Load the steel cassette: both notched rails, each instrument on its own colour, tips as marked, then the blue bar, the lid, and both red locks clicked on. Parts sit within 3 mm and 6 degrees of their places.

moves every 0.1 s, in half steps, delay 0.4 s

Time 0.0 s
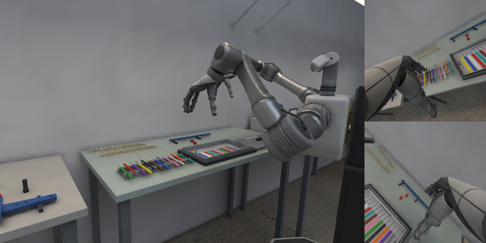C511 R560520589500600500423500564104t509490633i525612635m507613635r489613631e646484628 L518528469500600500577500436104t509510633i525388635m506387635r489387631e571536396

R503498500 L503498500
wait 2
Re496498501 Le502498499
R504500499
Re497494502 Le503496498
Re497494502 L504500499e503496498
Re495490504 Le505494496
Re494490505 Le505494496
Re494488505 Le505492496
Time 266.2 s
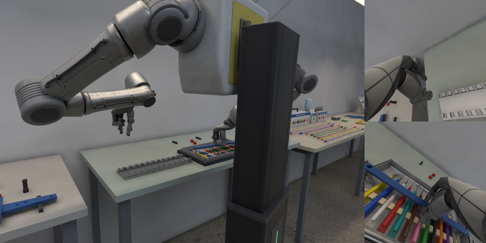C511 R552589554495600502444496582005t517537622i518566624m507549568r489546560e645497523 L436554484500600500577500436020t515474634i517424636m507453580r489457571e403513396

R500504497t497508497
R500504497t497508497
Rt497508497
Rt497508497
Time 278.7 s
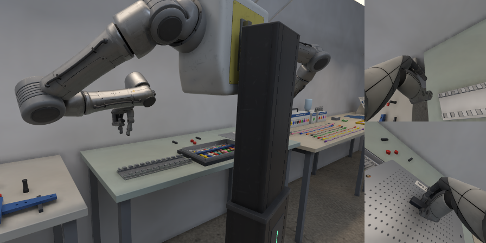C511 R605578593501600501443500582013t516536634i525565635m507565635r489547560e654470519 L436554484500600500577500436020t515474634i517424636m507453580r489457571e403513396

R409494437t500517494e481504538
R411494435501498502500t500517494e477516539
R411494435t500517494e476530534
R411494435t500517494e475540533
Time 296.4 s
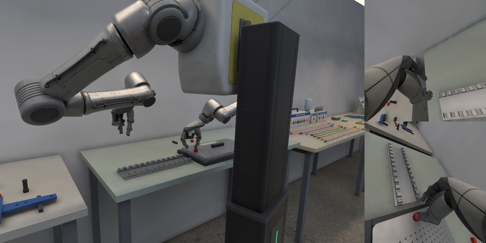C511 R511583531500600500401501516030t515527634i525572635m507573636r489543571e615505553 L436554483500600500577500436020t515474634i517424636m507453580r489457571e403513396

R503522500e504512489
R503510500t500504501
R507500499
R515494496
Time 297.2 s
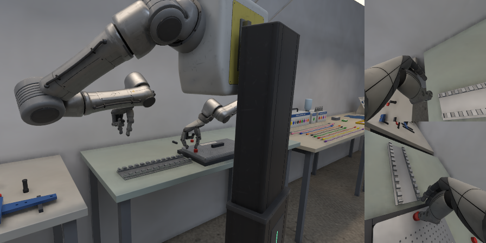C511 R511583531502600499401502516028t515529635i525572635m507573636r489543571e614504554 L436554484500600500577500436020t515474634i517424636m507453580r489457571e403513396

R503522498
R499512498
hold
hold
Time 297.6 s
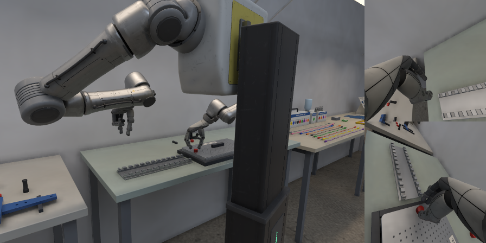C511 R517584530500600500401500516027t515530635i525572635m507573636r489543571e619502551 L436554484500600500577500436020t515474634i517424636m507453580r489457571e403513396

R502498496t501505500i500497500m500496500
Rt501506500i500495500m500494500
Rt501506500
Rt500501500i500495500m500494500
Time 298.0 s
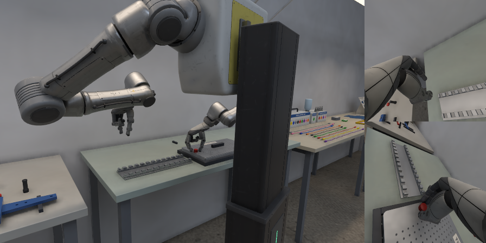C511 R517587530500600500401500516028t515529635i525572635m507573636r489543571e620504550 L436554484500600500577500436020t515474634i517424636m507453580r489457571e403513396

Ri500495500m500494500
Ri500495500m500499499
Rt501505499i500499500m500498499
Rt501509498i500499499m500497498r500500498
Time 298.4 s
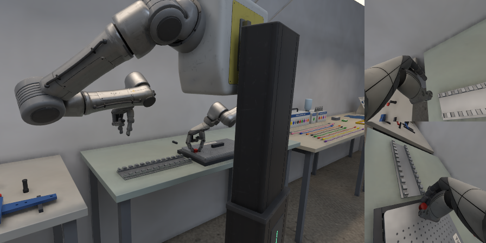C511 R517587530500600500401500516019t516533635i525568635m507568636r489543571e620504550 L436554484500600500577500436020t515474634i517424636m507453580r489457571e403513396

Rt501508498r500500497
R500496497r500500497
R500492497r500500497
R499490498t501505499r500501497
hold
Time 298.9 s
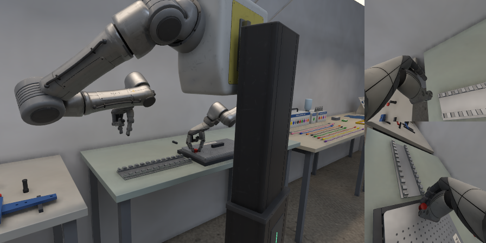C511 R517587530500600500401500516016t516533635i526565636m507566636r489543571e620504550 L436554484500600500577500436020t515474634i517424636m507453580r489457571e403513396

hold
R500494497t501507498i499498499r500500499
hold
hold
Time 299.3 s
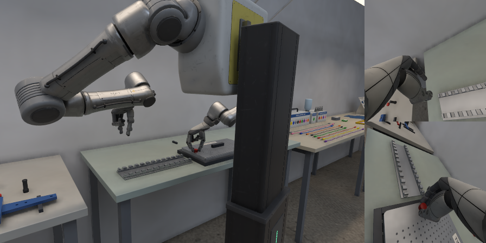C511 R517587530500600500401500516016t516534635i526566635m507566636r489544567e620504550 L436554484500600500577500436020t515474634i517424636m507453580r489457571e403513396

Rt500503500i500499500m500498500
Rt500500501i501500500m500499500
Rt500499500m500501500
Ri500501500
Rt500499499i500502500m500502499
hold
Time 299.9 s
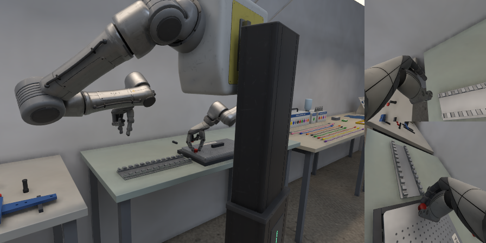C511 R517586530500600500401500516017t516533635i526566635m507566636r489544565e620503550 L436554484500600500577500436020t515474634i517424636m507453580r489457571e403513396

Rt499496500i500505500m500505500r500500501
Rm500505500r500499503
Ri500504500r500499504
Rt500500499r500500504
Rr500500503
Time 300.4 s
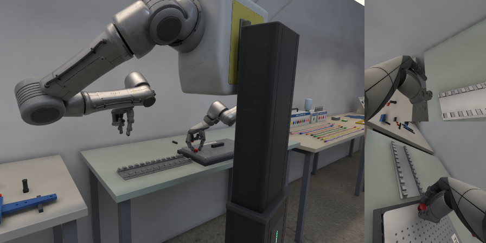C511 R517586530500600500401500516021t515531635i526568635m507568635r489544565e620503550 L436554484500600500577500436020t515474634i517424636m507453580r489457571e403513396

Rm499500500
R500490497
R500474500
R500462516500504500500
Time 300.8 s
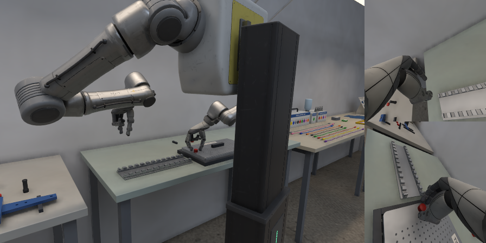C511 R517586530500600500401500516028t515528634i526572635m507573635r489544570e620503550 L436554484500600500577500436020t515474634i517424636m507453580r489457571e403513396

R501460543500512500500
R500470571500518500500
R502484596502524499500e496460524
R501494608502528499500t500499500i499501500m500501500e495466522
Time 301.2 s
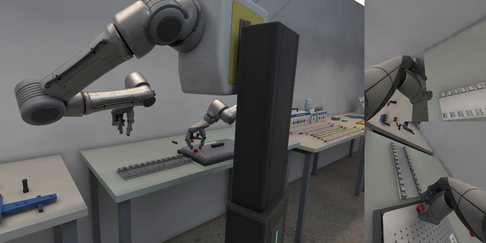C511 R517583530500600500401500517028t515529634i526572635m506573635r489543571e620502551 L436554484500600500577500436020t515474634i517424636m507453580r489457571e403513396

R502498613501530502500e494472518
R502498613501530502500i500501500e491482515
R501498611503528500500
R501496611502528499500
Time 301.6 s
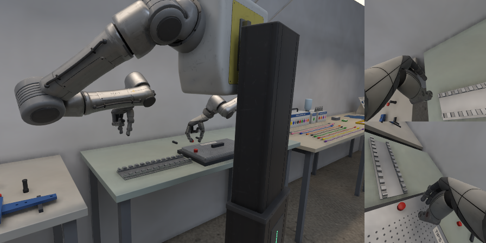C511 R517578546501600500405501530028t515529634i526572635m506573635r489543571e620494555 L436554484500600500577500436020t515474634i517424636m507453580r489457571e403513396

R501498611502530499500
R501498611503530500500t500499500i500501500m500501500
R501498611503530500500
R501498608502528499500
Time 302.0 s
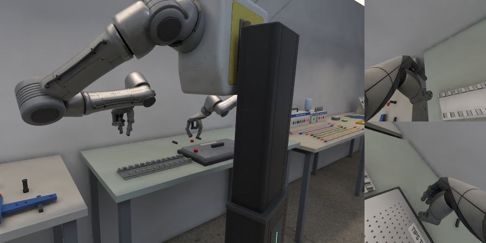C511 R517578570500600500413500549030t515528634i526574635m506574635r489543571e619489558 L436554484500600500577500436020t515474634i517424636m507453580r489457571e403514396

R501502604502526499500
R500518584503522500500
R501542553503514500500e470540504
R501554524502508499500
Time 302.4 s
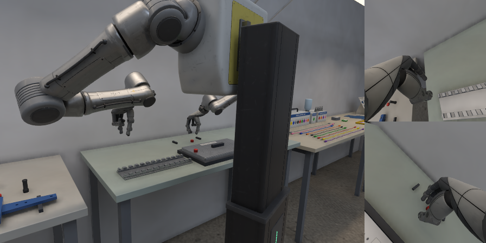C511 R517578594500600499425501567031t515527634i526574635m507574635r489543571e615488562 L436554484500600500577500436020t515474634i517424636m507453580r489457571e403513396

R499546506
R500530497
R502514496
R501504494
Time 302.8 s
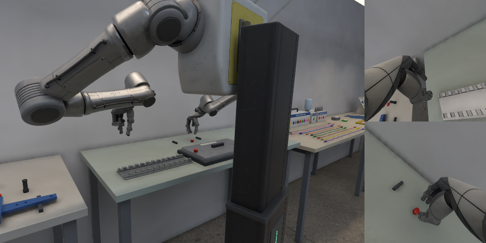C511 R517584610500600499435501576032t515527634i526575635m507575635r489543571e609492564 L436554484500600500577500436020t515474634i517424636m507453580r489457571e403513396

hold
R500498497
hold
hold
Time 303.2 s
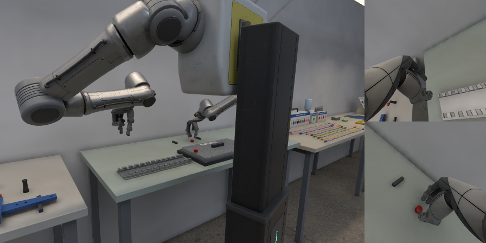C511 R517590610501600499435501576032t515527634i526575635m507575635r489543571e607498563 L436554484500600500577500436020t515474634i517424636m507453580r489457571e403513396

R499510496
R499522496
R499530496
R499526496
R500516497
hold
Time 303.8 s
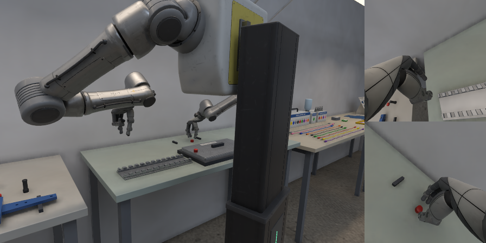C511 R517591610501600500435501576032t515527634i526575635m507575635r489543571e606499562 L436554484500600500577500436020t515474634i517424636m507453580r489457571e403513396

hold
Rt500501500i500499500m500498500
Rt501504500i500496500m500495500
Ri500496500
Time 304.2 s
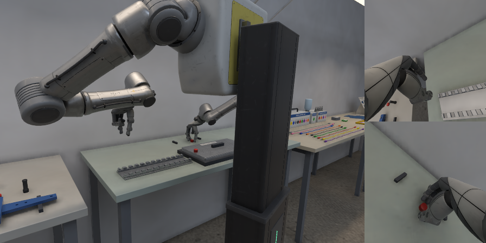C511 R516596610501600499435501576032t515527634i526575635m507575635r489543571e605503561 L436554484500600500577500436020t515474634i517424636m507453580r489457571e403513396

Rt501504500i500496500m500495500
Rt500503500i500496500m500495500
Rt500503500i500496500m500495500
Rt500503500i500495500m500495500
Rt500498500i500495500m501500500
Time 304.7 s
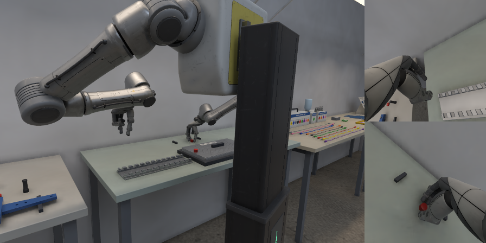C511 R516596610501600500435501576025t515530634i526571635m506570635r489543571e605504561 L436554484500600500577500436020t515474634i517424636m507453580r489457571e403513396

Ri500495500
Ri500495500m500501499
Rt501505499i499499499m499497499
Rt501513497i499498498m499494498r500500498
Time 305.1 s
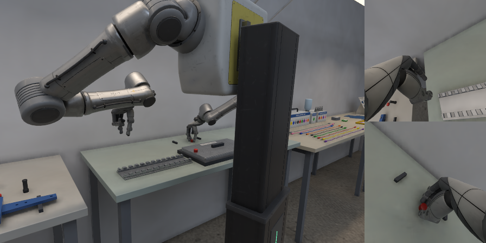C511 R516596610501600500435501576018t516532634i526566635m507566636r489543571e605504561 L436554484500600500577500436020t515474634i517424636m507453580r489457571e403513396

Rt501512498r500500497
Rt501510498i499496499r500500497
Rt501511497i499494498m500494497r500500497
Rt501513496i499492498m500493497r500500497
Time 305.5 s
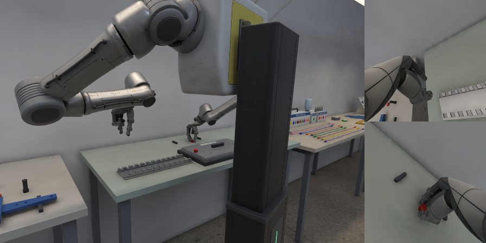C511 R516596610501600500435501576018t515530634i526562636m507566635r489543571e605503561 L436554484500600500577500436020t515474634i517424636m507453580r489457571e403513396

Rt501513496i499493498r500500497
R500496497t501513496m500493497r500501497
R500490497t501513496r500501497
R500480497t500513496r500501497
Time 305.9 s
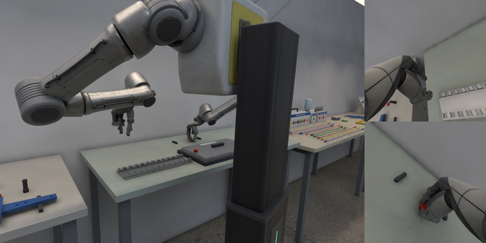C511 R516596610501600500435501576015t516533634i526564635m506565635r489543567e605503561 L436554484500600500577500436020t515474634i517424636m507453580r489457571e403513396

R500458497t500513496
R500442497t500513496r500501498
R500444497t500513496
R500458497t500513496r500502499
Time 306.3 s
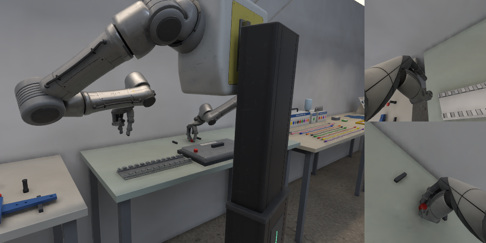C511 R516596610501600500435501576014t516534634i526563635m507564635r489544563e605503561 L436554484500600500577500436020t515474634i517424636m507453580r489457571e403513396

R499476498t500513496
R499488498t500513496
Rt500513496
R500496497t500513496
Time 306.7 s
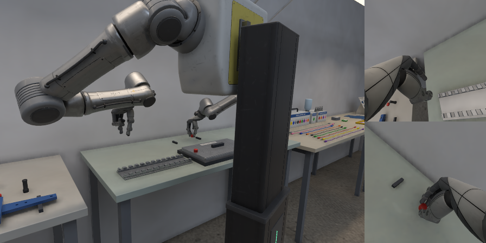C511 R517586610501600500435500576014t516534634i526563635m507564635r489545561e608496563 L436554484500600500577500436020t515474634i517424636m507453580r489457571e403513396

Rt500513496
Rt500513496
Rt500513496m499492497
Rt500513496
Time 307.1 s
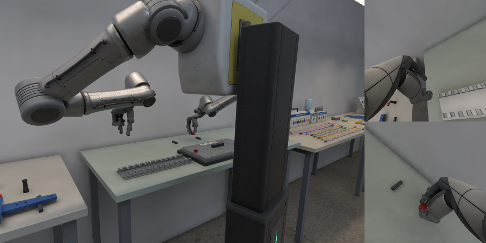C511 R516583610501600500435501576014t516534634i526563635m507564635r489547560e608494564 L436554484500600500577500436020t515474634i517424636m507453580r489457571e403513396

R502490496t500513496
R506476495t500513496
R523468487t500513496m500493497
R550472473t500513497e538458490
R576484461t500514496i498493498m500492497e557450478
R592490455t500516495i498492497m500491496
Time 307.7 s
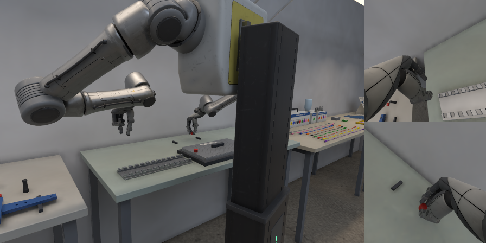C511 R516583610501600500435501576014t516534634i526563635m506564635r489547560e608494564 L436554484500600500577500436020t515474634i517424636m507453580r489457571e403513396

R598496450t500519494i498491497m500490496
R601498451t500520493i498490496
R601500451500500500500t500520494
R600500449t500519493m499490495
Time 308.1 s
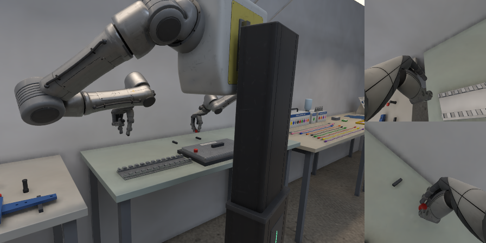C511 R526578606501600500436500576014t516533634i526563635m506564635r489547560e616485561 L436554484500600500577500436020t515474634i517424636m507453580r489457571e403513396

R603500449t500519494
R603500449t500520494
R603500449t500519494
R601500451t500520494
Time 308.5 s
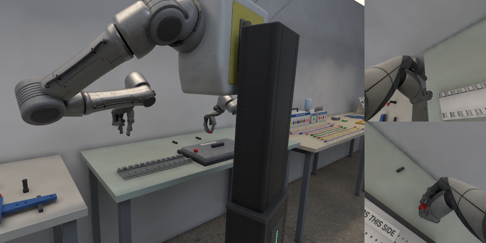C511 R546577597500600500435500576014t516534634i525563635m507564635r489547560e630476552 L436554484500600500577500436020t515474634i517424636m507453580r489457571e403513396

R598504453t500520494
R589512458t500520494
R566520468t500520493
R536526482t499520493
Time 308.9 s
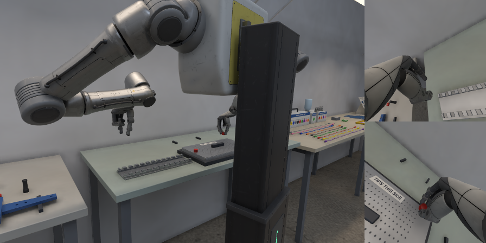C511 R566577587500600500435500576013t516534634i525563635m506563635r489547560e643470538 L436554484500600500577500436020t515474634i517424636m507453580r489457571e403513396

R513524494t499513496i499494498m500493497
R503514498t498513496
Rt498513496
Rt498514496
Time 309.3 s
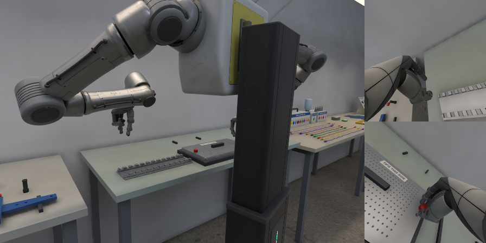C511 R584580579500600500435500576013t516534634i525563635m506563635r489547560e652471522 L436554484500600500577500436020t515474634i517424636m507453580r489457571e403513396

R500498497t498514496
Rt498514496
Rt498514496
R500500497t498514496
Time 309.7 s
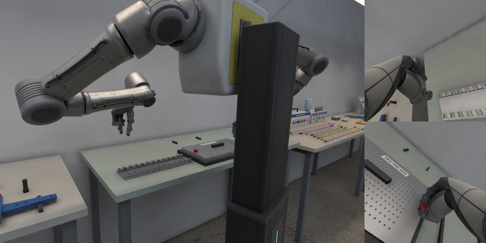C511 R586583578500600500435500576014t516533634i525563635m506564635r489547560e653474520 L436554484500600500577500436020t515474634i517424636m507453580r489457571e403513396

R499504498t498514496
R498506497t498514496
R499508496t498514496
R500508497t498514496
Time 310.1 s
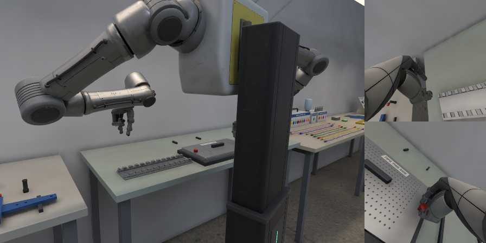C511 R586584578500600500436500576014t516533634i525563635m506564635r489547560e653475520 L436554484500600500577500436020t515474634i517424636m507453580r489457571e403513396

R500510497t497514496
R500508497t497514496e497506505
Rt497514496
Rt497515495
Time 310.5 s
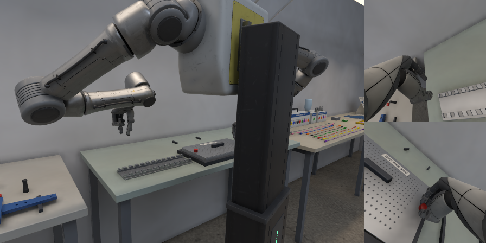C511 R586585578500600500436500576014t516533634i525563635m506564635r489547560e653476520 L436554484500600500577500436020t515474634i517424636m507453580r489457571e403513396

Rt498517495i499493498m500492497
Rt498519494i499492497m500491496
Rt499510497i499496498m500495498
Rt500499500i499500500m499500500
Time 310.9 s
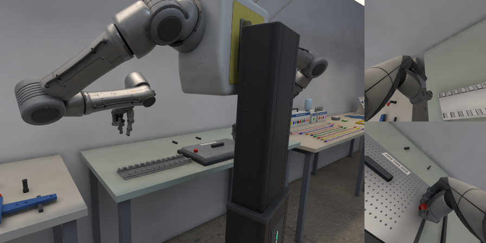C511 R586587578501600500435500576014t516533634i526563635m506563635r489547560e652477520 L436554484500600500577500436020t515474634i517424636m507453580r489457571e403513396

Ri499501500m500501500
Rt500499500i500501500
Ri500501500m500501500
Rt500499500i500501500m500501500
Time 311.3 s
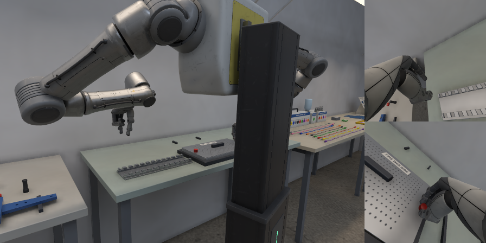C511 R586587578501600500435500576014t516533634i526563635m506564635r489547560e652477520 L436554484500600500577500436020t515474634i517424636m507453580r489457571e403513396

Rt499495500i500506500m500506500
Ri500509500m500508500r500498505
Rt500497500i500507500m501506500
Rt500501500i500503500r500499506
R500492497r500499506
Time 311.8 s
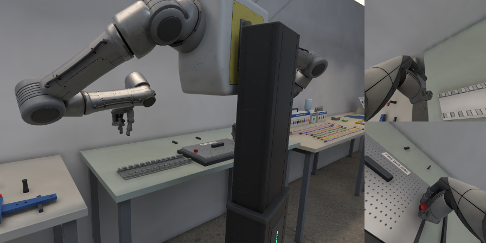C511 R586587578501600500436500576018t515531634i525565635m506566635r489547560e652477520 L436554484500600500577500436020t515474634i517424636m507453580r489457571e403513396

R500480497r500499505
R497472502r500499504
R490476513
R484486518
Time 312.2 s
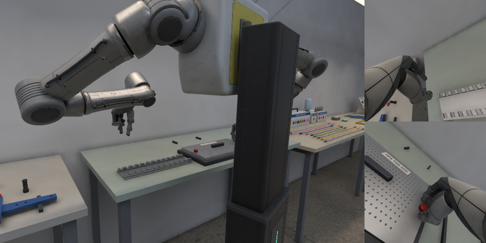C511 R586587578501600500436500576030t515527634i525573635m507573635r489545565e652478520 L436554484500600500577500436020t515474634i517424636m507453580r489457571e403513396

R482496519
R488504514
R495510507
R499512498
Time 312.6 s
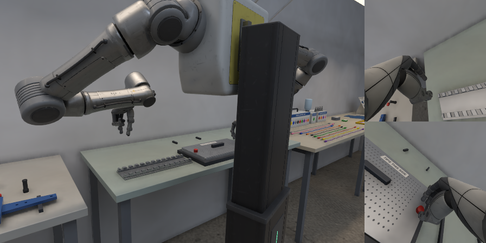C511 R585583579501600500436500576029t515528634i525573635m507573635r489544571e652474522 L436554484500600500577500436020t515474634i517424636m507453580r489457571e403513396

R502518496
R502522499t500501500
R502526499
R503528498t500502500
